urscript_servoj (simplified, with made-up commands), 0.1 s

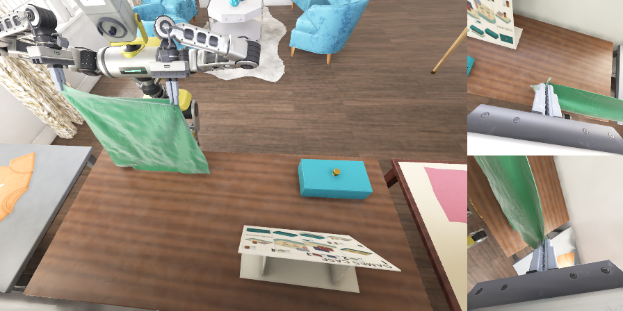R joints 143 50 -83 129 112 -97 0, 315 -156 1251, 58 2 -81, 81 -14 57, 2. L joints 128 68 -77 130 104 -103 64, 344 248 1219, 52 1 -85, 0 -100 -1, 3. Torso joints 428. Base. Camera 879 511 1674, -57 -9 -82, -7 100 -6
right: servoj([2.4895, 0.8715, -1.4480, 2.2578, 1.9480, -1.6986, -0.0061])
right: rq_move(251)
left: servoj([2.2276, 1.1784, -1.3448, 2.2660, 1.8087, -1.7970, 1.1168])
left: rq_move(248)
set_torso([0.428])
set_base([0.000, 0.000, 0.0000])

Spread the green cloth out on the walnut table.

right: servoj([2.5783, 0.9141, -1.3713, 2.2175, 2.0277, -1.8084, -0.1378])
right: rq_move(253)
left: servoj([2.3471, 1.1299, -1.2774, 2.2399, 1.9086, -1.8702, 1.0585])
left: rq_move(250)
